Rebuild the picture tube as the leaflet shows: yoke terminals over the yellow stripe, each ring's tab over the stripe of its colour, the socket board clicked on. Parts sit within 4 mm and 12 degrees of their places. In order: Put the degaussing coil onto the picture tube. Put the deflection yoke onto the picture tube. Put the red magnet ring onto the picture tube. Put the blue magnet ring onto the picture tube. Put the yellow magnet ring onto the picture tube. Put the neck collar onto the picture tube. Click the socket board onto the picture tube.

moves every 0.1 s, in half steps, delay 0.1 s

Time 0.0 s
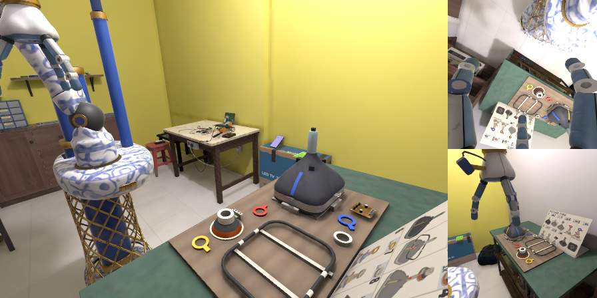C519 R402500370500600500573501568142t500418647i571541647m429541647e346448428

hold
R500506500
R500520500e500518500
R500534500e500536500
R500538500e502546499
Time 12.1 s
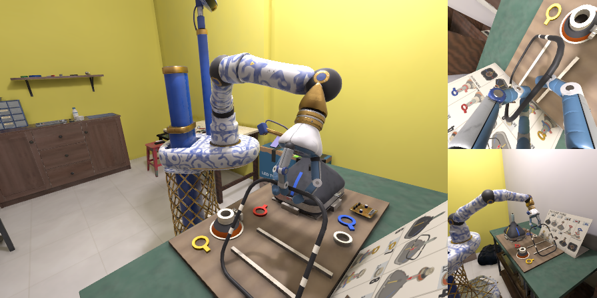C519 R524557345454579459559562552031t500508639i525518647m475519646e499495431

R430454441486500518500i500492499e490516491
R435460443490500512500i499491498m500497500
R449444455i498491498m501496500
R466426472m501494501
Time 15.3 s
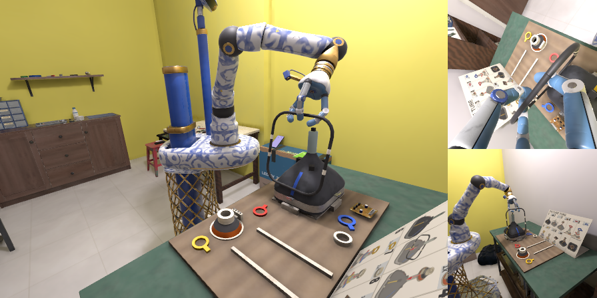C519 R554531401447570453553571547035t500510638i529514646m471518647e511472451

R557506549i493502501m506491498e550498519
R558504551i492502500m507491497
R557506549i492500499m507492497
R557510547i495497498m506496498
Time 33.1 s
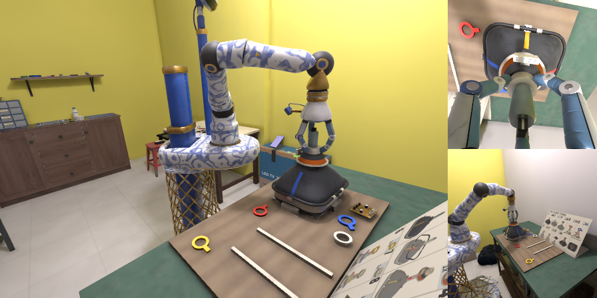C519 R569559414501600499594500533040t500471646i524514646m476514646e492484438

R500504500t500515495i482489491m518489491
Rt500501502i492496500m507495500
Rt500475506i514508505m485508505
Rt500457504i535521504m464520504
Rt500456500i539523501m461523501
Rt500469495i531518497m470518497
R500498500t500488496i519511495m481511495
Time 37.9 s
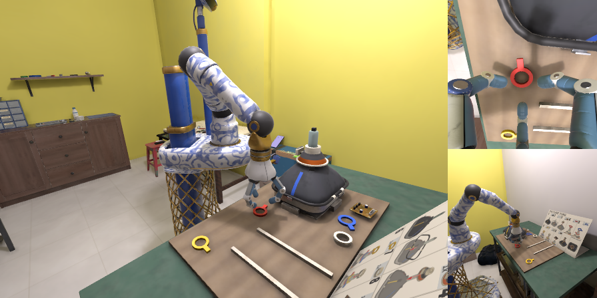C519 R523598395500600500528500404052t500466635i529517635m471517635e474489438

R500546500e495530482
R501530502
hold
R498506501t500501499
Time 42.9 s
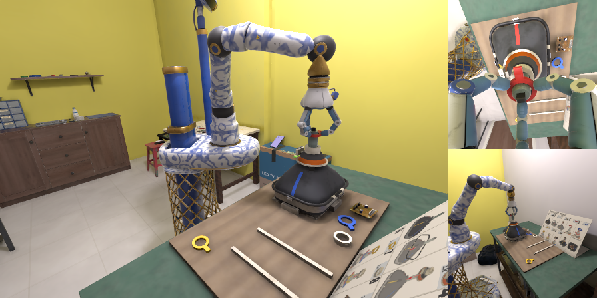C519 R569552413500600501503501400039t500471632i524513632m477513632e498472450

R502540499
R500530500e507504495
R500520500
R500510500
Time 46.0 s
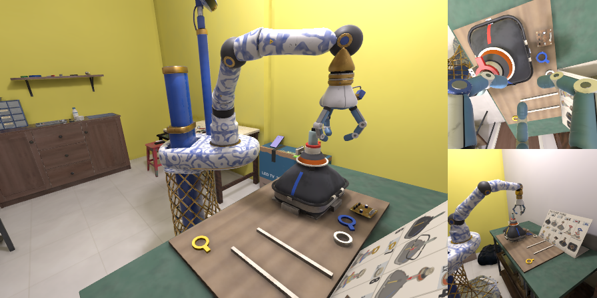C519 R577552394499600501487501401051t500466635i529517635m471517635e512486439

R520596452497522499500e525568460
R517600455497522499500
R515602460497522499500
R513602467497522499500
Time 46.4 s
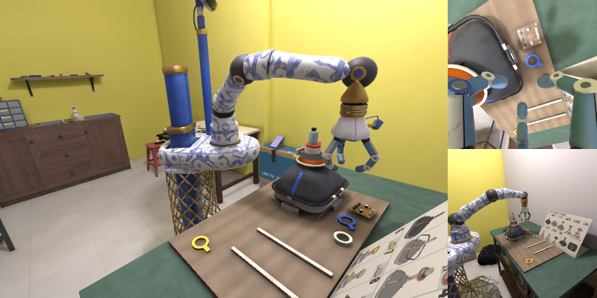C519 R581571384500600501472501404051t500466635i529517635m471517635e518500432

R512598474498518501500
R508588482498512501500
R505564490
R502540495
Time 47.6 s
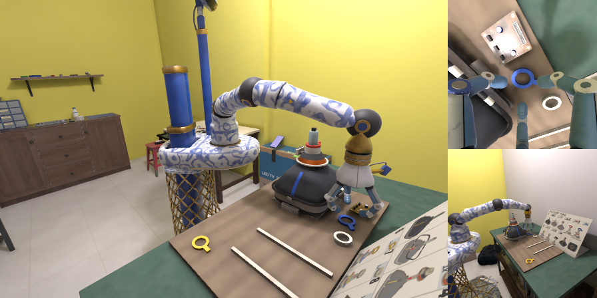C519 R583598379500600500461500408051t500466635i529517635m471517635e522515427

R500544500
R500530500
hold
hold
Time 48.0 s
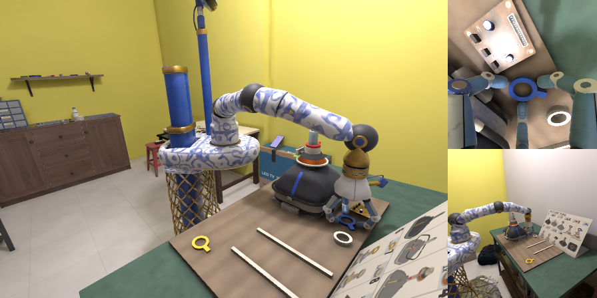C519 R583606379500600500461500408051t500466635i529517634m471517635e523518427

R500506500t500503498i497499498m502499498
Rt500505498i495498498m504498498
hold
Ri496498499m504498499
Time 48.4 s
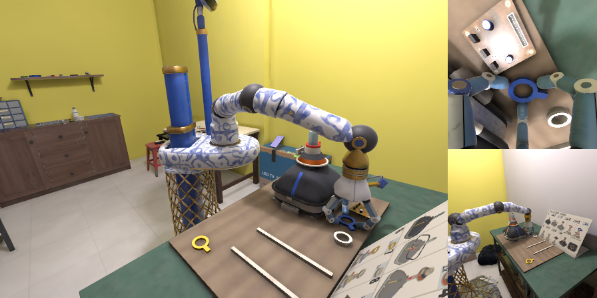C519 R583606379500600500461500408046t500470633i527516633m473516633e523518427

Ri496497500m505497500
Ri498499500
Rt500498501i498499499m502499499
Rt500502499i493497496m507496496
Rt500507497i488494494m511494493
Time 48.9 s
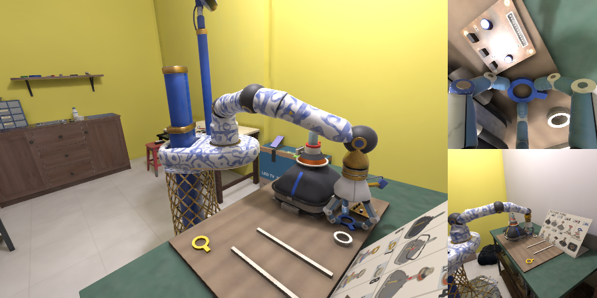C519 R583606379500600500461500408042t500470633i525514633m475514633e523518427

R500500500t500508497i487493493m512493493
R500498500i489494494
R500490500
R500478500t500507497
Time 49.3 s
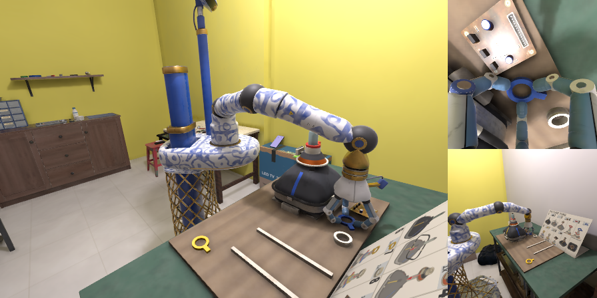C519 R583606379500600500461500408039t500471633i523513631m477513631e523518427

R499460503
R498444505499502498500
R495422510499508498500
R492404514500516500500
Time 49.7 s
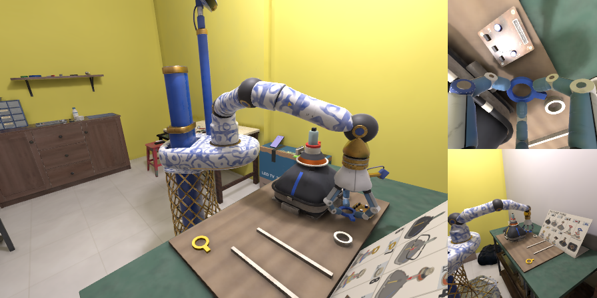C519 R583595380501600500459500409039t500471633i523513631m477513631e520511428

R493396520501524502500
R492396524503530501500e479444519
R489396528502534499500e476442520
R486394531500536500500e478438528
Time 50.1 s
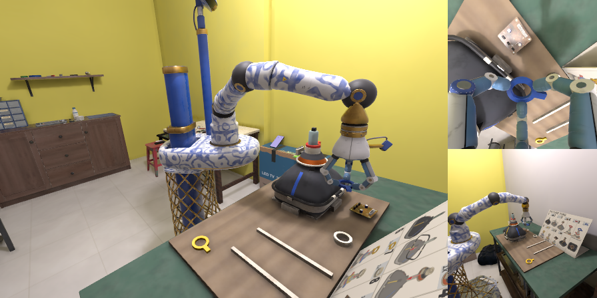C519 R581573384501600500442500419039t500471633i523513631m477513631e516498432

R486396537500536500500
R486398542503534501500
R482400543503534501500
R480404548502534499500
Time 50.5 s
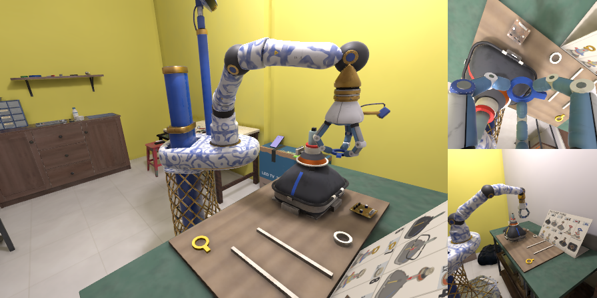C519 R578552393500600499423500436039t500471633i523513631m477513631e511484440

R477408558502534499500
R475416563503532501500t500508496i490493495m510495495
R474438568503526501500
R473460570503518501500
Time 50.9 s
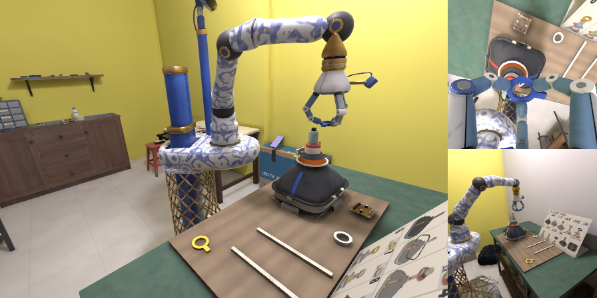C519 R573537403500600499412500453038t500471632i523513632m477513631e506474448

R478482555
R486496537502504499500
R493502515
hold
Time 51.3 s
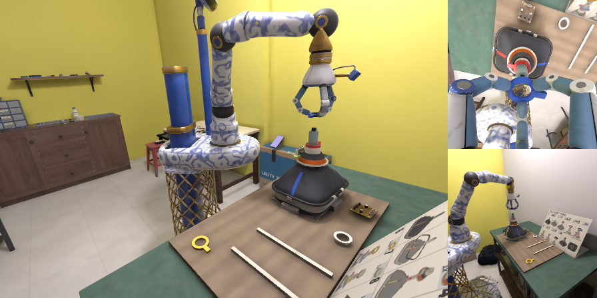C519 R569534414501600500409500458038t500472632i524513632m477513632e500466458

hold
hold
R498514501
R497528499498498501500
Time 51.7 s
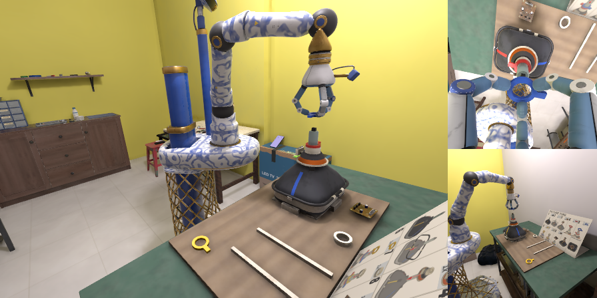C519 R569535414501600500409500458038t500472632i524513632m477513632e500466457

R497544499
R499550498497500499500
R500546500m509494496
R500536500
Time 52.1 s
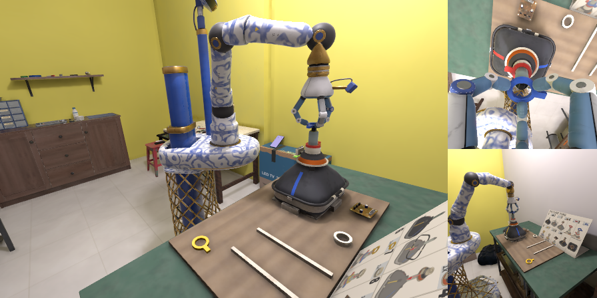C519 R568544413500600499409500458038t500472632i524513632m477513632e500467456

R500530500
R499532498
R500538500
R500540500
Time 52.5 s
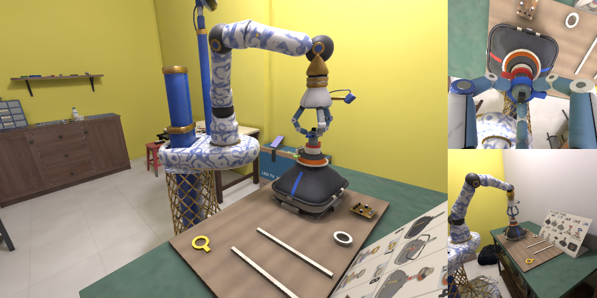C519 R568551413501600499409500458038t500472632i523513632m476513632e500469453

R500534500
R500524500
R500512500
hold
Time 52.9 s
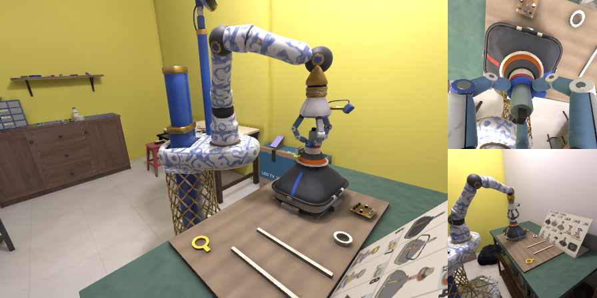C519 R568556413501600499409500458038t500471632i523512631m476513632e500470452

hold
R500500500
hold
hold
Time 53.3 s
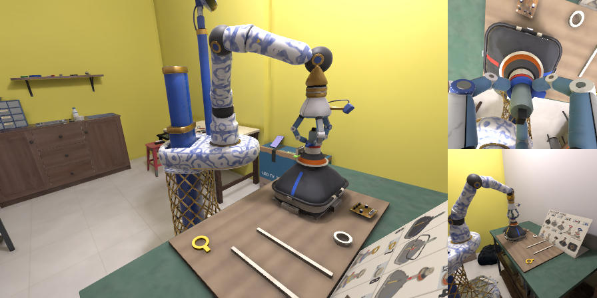C519 R568556413501600498409500458038t500471632i523512632m476513632e500470452

hold
R500500500
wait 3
Rt500506497i493496497m507495497
Rt500502499i498499499m502498499
Rt500499500i501500500m499500500
Rt500498500i501501500m499501500
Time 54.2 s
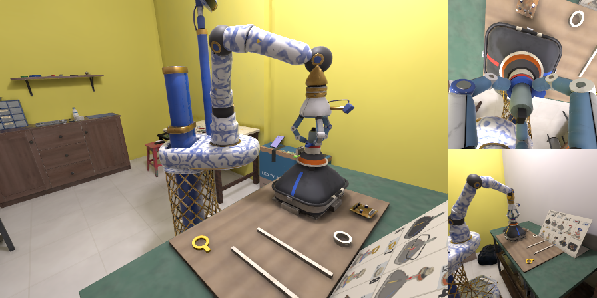C519 R568556413501600499409500458040t500471633i523512632m476513633e500470452

Rt500498500i502501500m499501500
Rt500498500i503502501m498501500
Rt500496503i506503503m495503502
Rt500497501i504503503m496503502
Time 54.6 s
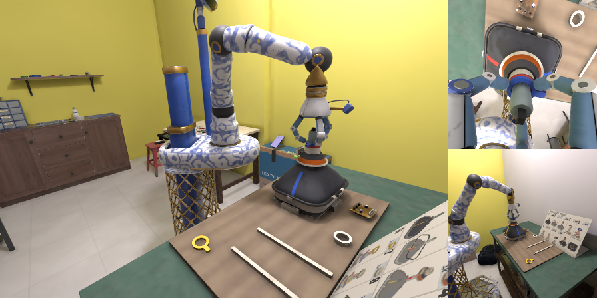C519 R568556413501600499409500458046t500468633i526514633m473514633e500470452

hold
Ri501502501
R500498500t500500501
R500490500t500500501
R501478502
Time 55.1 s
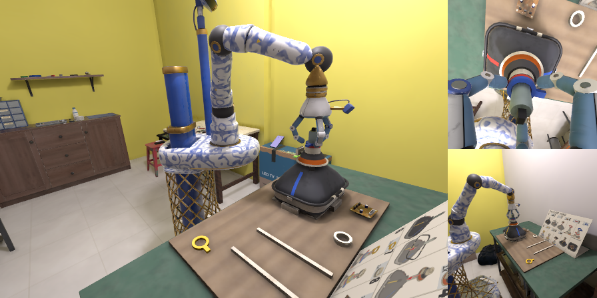C519 R568556413501600499409500458052t500466634i529517635m471517635e500470452

R501462502
R498446501
R495434498
R485432493
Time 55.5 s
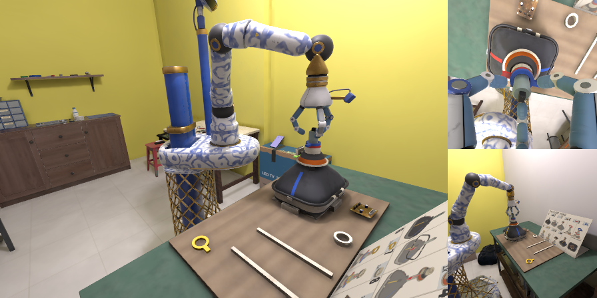C519 R568545413501600498409500458052t500466635i529517635m471517635e499467455

R457450478
R427474461501502502500
R408500450501506502500
R401516448500508500500
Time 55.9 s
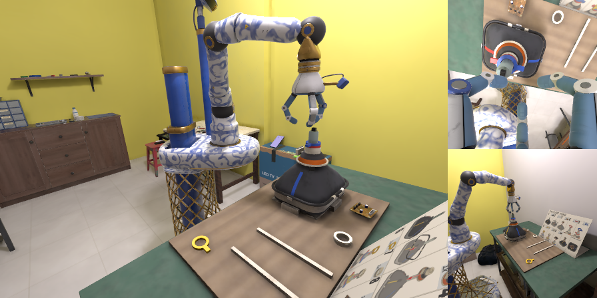C519 R555539406501600498409500459052t500466635i529517635m471517635e492466458

R400528446500508500500
R403536447501510502500
R403542447501510502500
R405544448501510502500
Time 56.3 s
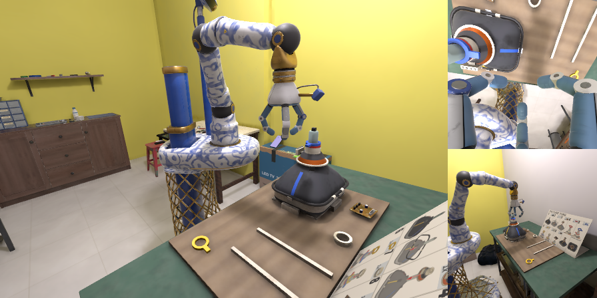C519 R535546395501600499406500465052t500466635i529517635m471517635e483468456

R404546451500510500500
R409550451500510500500
R409554451500510500500
R410556451499510503500
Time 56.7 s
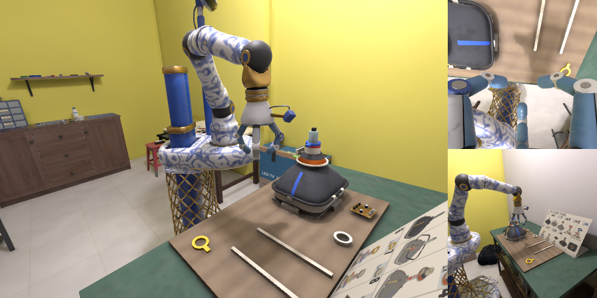C519 R516556385501600500404501472052t500466635i529517635m471517635e474474452

R411560453499510503500
R412562455499510503500
R414566456498510501500e457552472
R417568457498510501500e456558470
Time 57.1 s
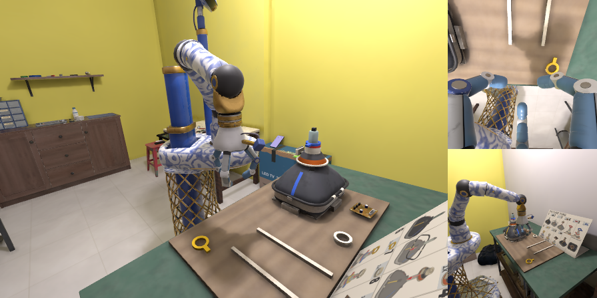C519 R498569374500600500402500479052t500466635i529517635m471517635e467483446

R420572458500508500500e463562469
R425576460501506502500e463570469
R433580466499506503500e467570474
R448576471
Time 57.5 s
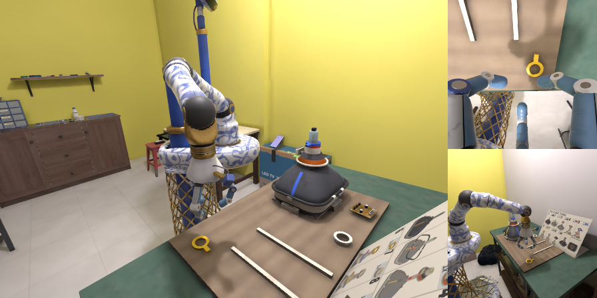C519 R482585366500600501401500485052t500466635i529517635m471517635e459498439

R469558482
R486538492
R495518498498500501500
hold
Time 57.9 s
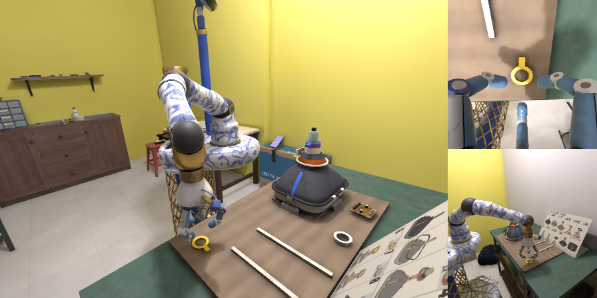C519 R477594364500600500401500485052t500466635i529517635m471517635e457503437

R502498499
hold
hold
R502502499
R503514501
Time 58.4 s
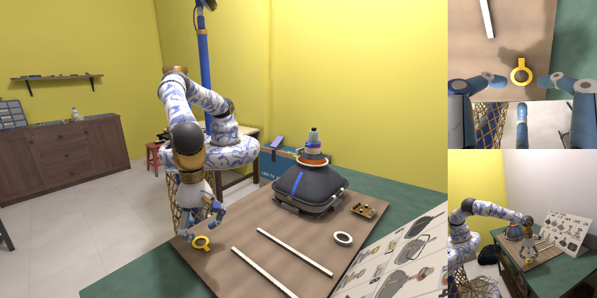C519 R477594363500600500401500485052t500466635i529517635m471517635e457504437

R503528503
R501544504
R501554502
R500546500
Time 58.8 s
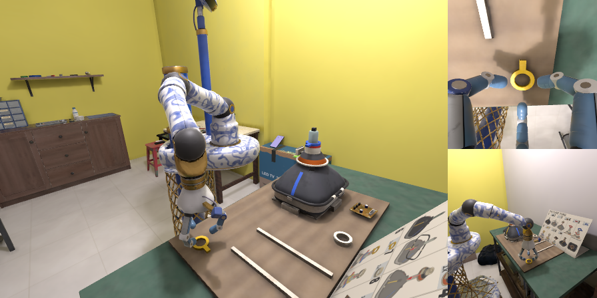C519 R478601364500600500401500485052t500466635i529517635m471517635e457508435

R502528499
R500512500
hold
hold
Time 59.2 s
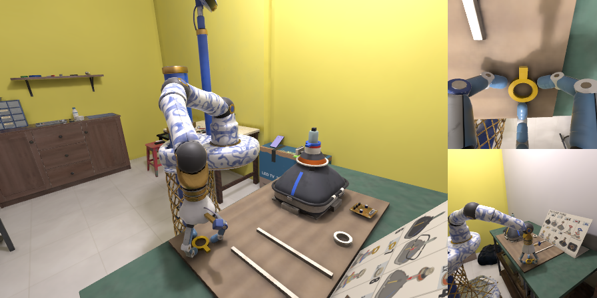C519 R478606364500600500401500485052t500466634i529517634m471517634e457509435

Rt500500501
Ri500499500m501500500
Rt500505498i496497498m505498498
hold
Ri496497499
Rt500502500i495498500m504497500
R501502502t500499501i497499499m503498499
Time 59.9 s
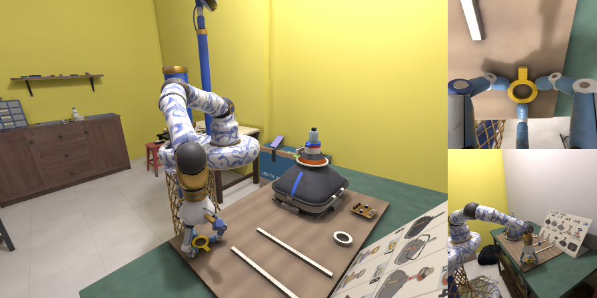C519 R478606364500600500401500485043t500470633i526514633m475515633e457510435

Rt500503499i492496496m508496496
Rt500507497i488494493m512493493
Rt500508497i487493493m513493493
R500494500i489494494m511494494
R500484500t500507498i489494495
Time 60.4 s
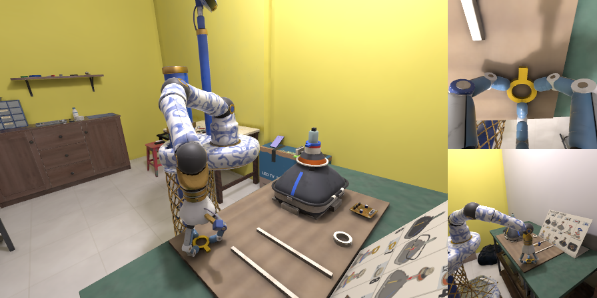C519 R478606364500600500401500485040t500471632i524513631m476513632e457510435

R503468501
R510452505
R525434514500490500500
R540422521500476500500
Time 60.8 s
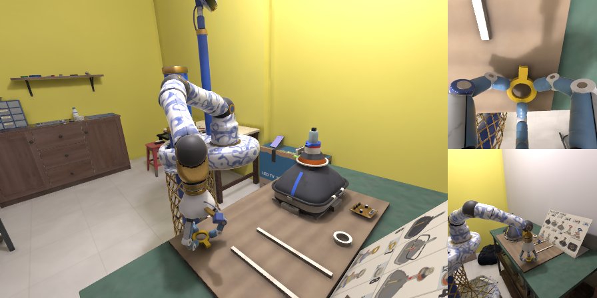C519 R480599365500600500401500484040t500471633i524513631m476513632e457503437

R551422527502462499500
R554430529502450499500
R551442526502444499500
R545450523502442499500
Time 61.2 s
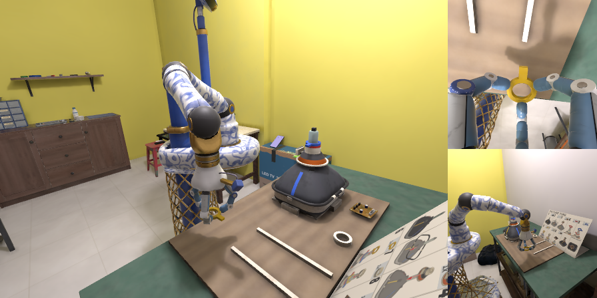C519 R488585370500600499408500461040t500471633i524513631m476513632e458496441

R543456524502442499500
R543458524502442499500
R543460524502442499500t500508496i490493495m511495495
R545460523502442499500
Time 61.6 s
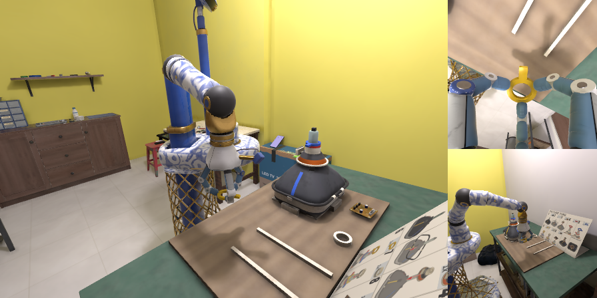C519 R499574375500600499436499423040t500471633i524513631m476513632e460490444

R545462523502442499500
R545462523502442499500
R546462525502442499500
R548462524502442499500
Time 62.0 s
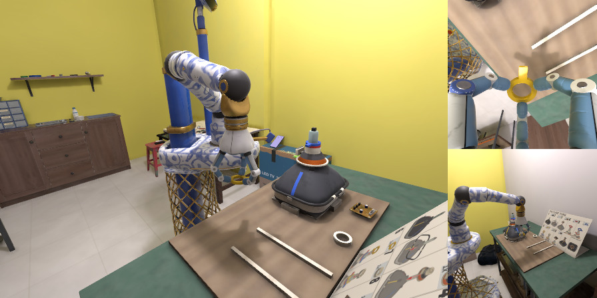C519 R508566380500600499474499404040t500471633i524513632m476513632e461487445

R549464526502440499500
R548466524502442499500
R548466524502442499500
R549466526502442499500
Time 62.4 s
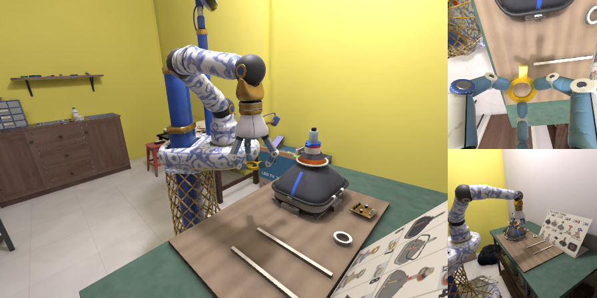C519 R518559386500600500516500401040t500471632i525512632m477513632e463486445

R551466526502442499500
R549468526502442499500
R549468526502442499500
R551470527500442500500m510494495e517506487
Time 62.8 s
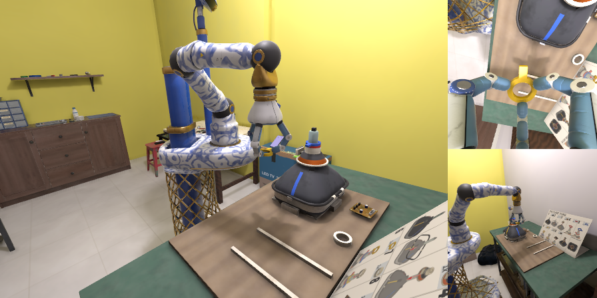C519 R527552391500600500551500414040t500471632i525512632m477513632e466485444

R551470527500442500500
R551470527502442499500
R551470526502442499500
R551472527500442500500
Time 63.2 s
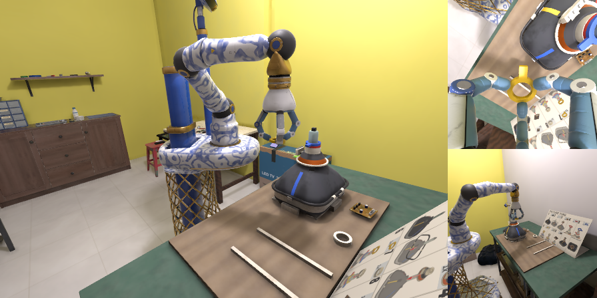C519 R539545397500600500585500447040t500471632i524512632m476513632e471486441

R551474527500442500500
R554472529502442499500
R560472533502442499500m509493495
R570472537500444500500
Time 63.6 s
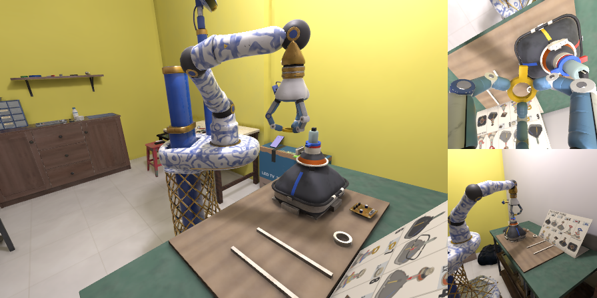C519 R548540402500600500598500482040t500471632i524512632m476513632e476486439

R573474540500454500500
R573478539500466500500e557502487
R562484532500480500500
R543492522
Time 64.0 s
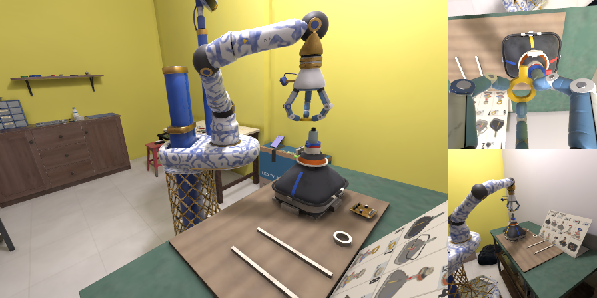C519 R562535410500600500599500516039t500471633i524513632m476513632e487486437

R524496512499498498500
R508498505
hold
R500500500
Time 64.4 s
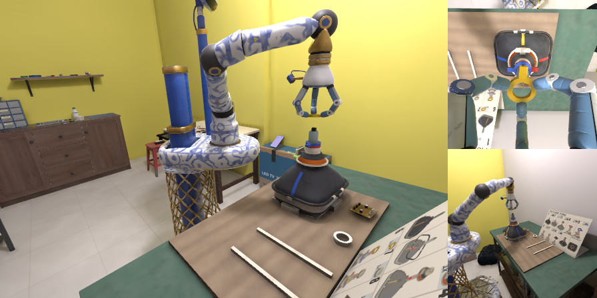C519 R569534414500600500598500520039t500471633i524513632m476513632e492486437

hold
R502506499502498499500
R502514499506494500500
R504530499506490500500
R504546499506492500500
